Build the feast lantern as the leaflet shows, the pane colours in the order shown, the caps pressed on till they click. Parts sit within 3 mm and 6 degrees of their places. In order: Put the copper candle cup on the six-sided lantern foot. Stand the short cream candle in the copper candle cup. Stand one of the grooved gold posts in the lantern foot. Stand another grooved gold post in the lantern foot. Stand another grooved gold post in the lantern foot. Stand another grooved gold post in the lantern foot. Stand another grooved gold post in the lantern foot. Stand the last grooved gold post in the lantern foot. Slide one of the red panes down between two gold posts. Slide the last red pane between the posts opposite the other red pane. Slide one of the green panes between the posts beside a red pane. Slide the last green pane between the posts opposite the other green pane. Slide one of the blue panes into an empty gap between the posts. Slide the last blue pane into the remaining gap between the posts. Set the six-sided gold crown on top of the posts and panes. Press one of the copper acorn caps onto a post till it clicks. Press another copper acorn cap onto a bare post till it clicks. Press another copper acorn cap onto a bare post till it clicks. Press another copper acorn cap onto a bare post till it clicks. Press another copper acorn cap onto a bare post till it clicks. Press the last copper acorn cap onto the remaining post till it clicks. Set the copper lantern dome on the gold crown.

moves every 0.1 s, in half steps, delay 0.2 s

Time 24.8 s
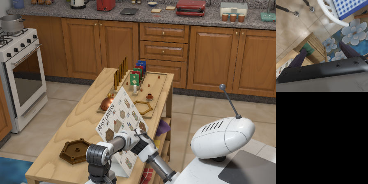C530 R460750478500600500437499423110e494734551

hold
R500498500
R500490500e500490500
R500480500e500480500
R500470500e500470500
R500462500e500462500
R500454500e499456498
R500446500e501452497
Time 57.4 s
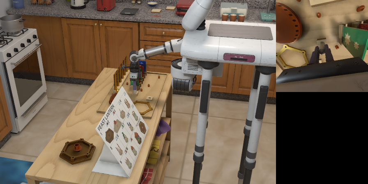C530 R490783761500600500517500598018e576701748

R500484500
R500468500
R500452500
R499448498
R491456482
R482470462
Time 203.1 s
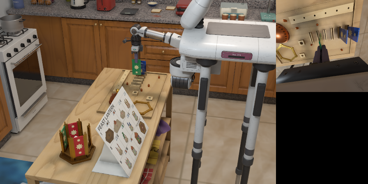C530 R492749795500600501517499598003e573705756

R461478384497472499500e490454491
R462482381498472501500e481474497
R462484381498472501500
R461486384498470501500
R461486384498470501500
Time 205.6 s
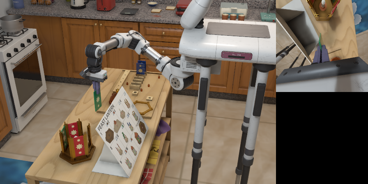C530 R440723639500600500409500540003e487680714

R466512401498476501500
R472524421498480501500
R482530451498486501500
R491532478
R495520493
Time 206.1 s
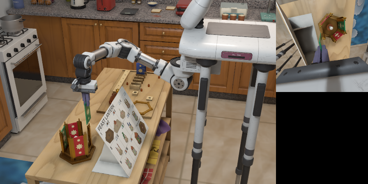C530 R430725611500600500402500518003e474683689

hold
hold
hold
hold
hold
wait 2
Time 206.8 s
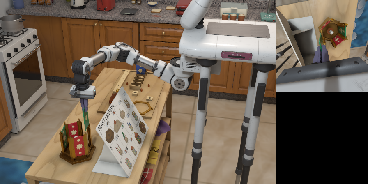C530 R429729608499600500401500515003e472685686

hold
R501508502501498502500
R501516502
R501520502
R498518501
R498516501
R500512500
R502510499
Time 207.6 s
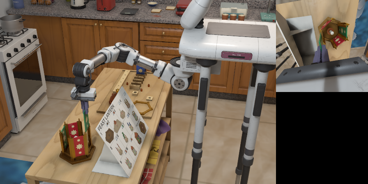C530 R429733608499600500401499515003e472687687

R502510499
hold
R498502501
hold
R500500500
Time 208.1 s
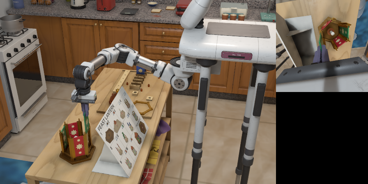C530 R429735608499600500401499514003e472688688

R500502500
R500514500
R500530500
R500550500
R500564500
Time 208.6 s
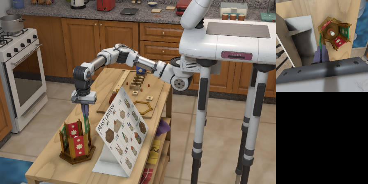C530 R429738608499600500401499514003e472689688

R502572499
R502572499
R502568499
R500560500
R500546500
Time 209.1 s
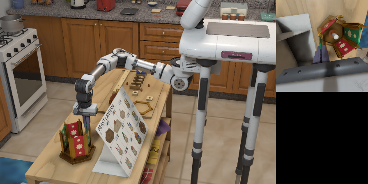C530 R429755608499600500401499514003e470696689

R500528500
R500512500
hold
hold
R500502500499500498515
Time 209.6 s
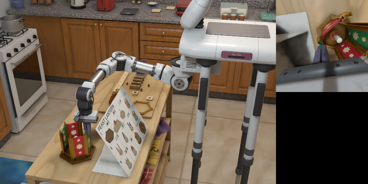C530 R429764608499600500401499514003e468701690

hold
R500500500500500500500
hold
R500500500
hold
hold
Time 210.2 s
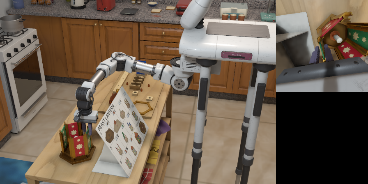C530 R429764608499600500401499514018e468701690

hold
R500484500
R500466500
R500448500
R501442502
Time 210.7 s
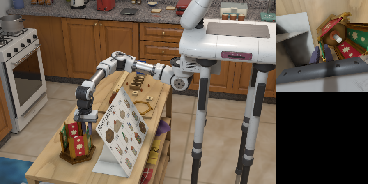C530 R429762608499600500401499514018e468701690

R503454518500504500500
R505470539500508500506
R509484570500514500500
R513492594500520500500
R515496611500524500500
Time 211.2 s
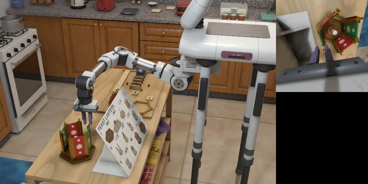C530 R430750614499600500402499519018e471695693

R516498619499524498500
R517502621499526498500
R517504621500526500500
R518504622502526499500
R519504622501526497500
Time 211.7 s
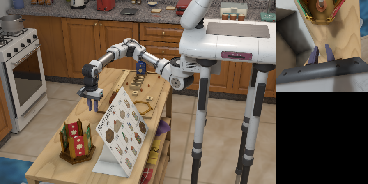C530 R434750645499600499408499540024e484692718

R523504620501526497500
R527504619500526500500
R529504618500526500500
R533504618500526500500
R537504617501526497500
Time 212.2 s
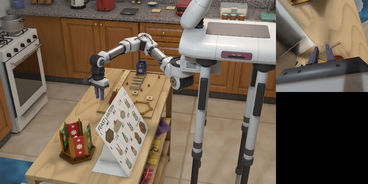C530 R440751678499600499421499561024e504692739

R539504616501526497500
R541504615500526500500
R544504614500526500500
R546504613502526499500
R546504613502526499500e583512518
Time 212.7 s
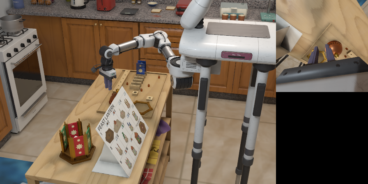C530 R451752709499600499438500579024e529693751

R548504612500526500500
R548504612499526498500
R546504613501526497500
R546506613502526499500
R548504612500526500500
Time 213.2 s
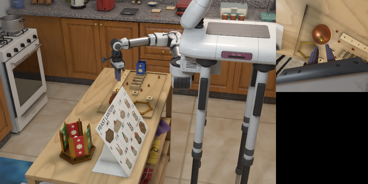C530 R464753740500600499459500591024e552696756

R549504614500526500500
R549504614502526499500
R548504612502526499500
R546504613500526500500
R546504613500526500500
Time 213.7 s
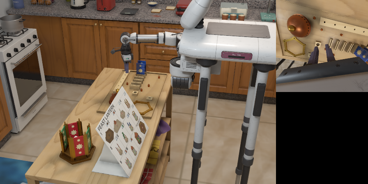C530 R477755771500600500483500598024e566698756

R546506613502526499500
R549506614502526499500
R547510615502526499500
R545514611502524499500
R540518598502522499500
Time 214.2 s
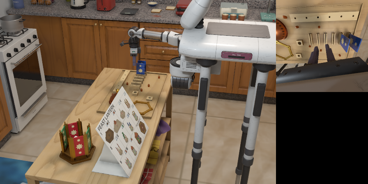C530 R491756801500600499507501600024e569701756

R533522580502518499500
R522526554502512499500
R510524530503506501500
R503516512
R499506503500500500500
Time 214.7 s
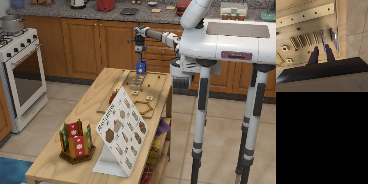C530 R500761822500600500524500597024e563706757

hold
hold
hold
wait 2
R501514502502502499500
R502528504503502501500
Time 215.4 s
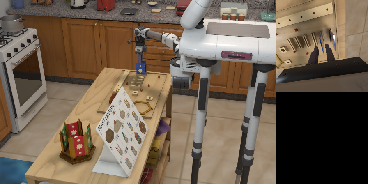C530 R500763823500600500524500597024e562707758

R501538502503500501500
R500534500
R499522498
hold
hold
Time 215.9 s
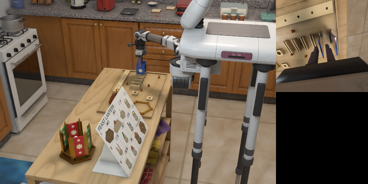C530 R500770824500600502524499597024e563710758

R501500502500500500476
hold
R500500500
hold
hold
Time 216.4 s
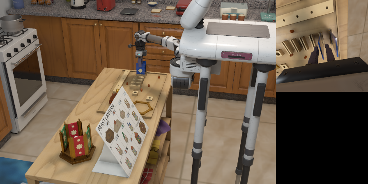C530 R500771824500600501524499597024e563711758

hold
hold
hold
R500484500
R500464500
R500436500
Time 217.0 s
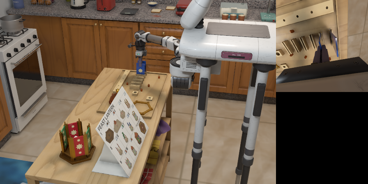C530 R500771824500600502524499597003e564711758

R498416494
R487412469500502500500
R474422442
R466440421499504498500
R462458407497506499500
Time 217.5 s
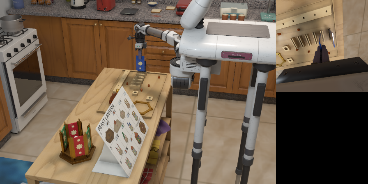C530 R499753821500600502525498597003e564702757

R459472400498506501500
R458480398498506501500
R456484397498506501500
R457488399498506501500
R458488398498506501500
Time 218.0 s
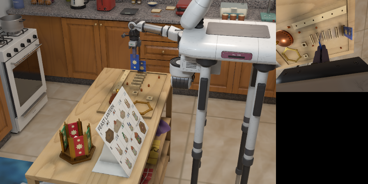C530 R489742797500600502529498596003e568693754

R458488396
R456488397500504500500
R456490397499506498500
R457488399497506499500e465502505
R457488399498506501500e459516510
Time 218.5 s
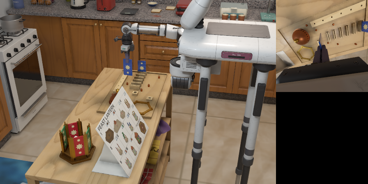C530 R477739769499600502534499594003e566687752

R457488401500506500500e457504505
R459488400500506500500
R458488398
R457488399498504501500e435506499
R457488399498506501500e428512499
